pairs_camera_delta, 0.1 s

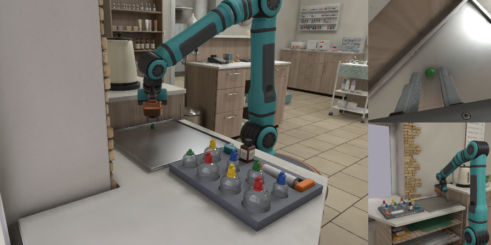R -127 -21 1128, -5 82 57, 99 -1 11, 28. Camera 1096, 2 -95 -30

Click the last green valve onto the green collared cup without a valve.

position x=+0 y=+3 z=+2
